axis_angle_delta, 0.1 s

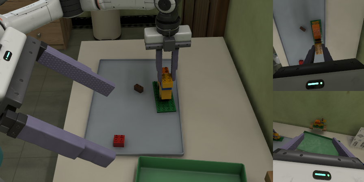R 456 -76 440, 78 14 -61, 18 -98 0, 128. L 526 434 130, 1 1 -100, 98 19 1, 30. Base. Camera 551 -408 774, -11 76 -64, 99 12 -3

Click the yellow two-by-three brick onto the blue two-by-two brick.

right position: 0.3 0.1 -0.1; rotation: -0.43 0.90 -0.07 0.2
left position: 0.0 0.0 -1.7; rotation: -0.76 0.64 -0.11 0.6; gripper: 2.1
base: 0.0 0.0 0.0
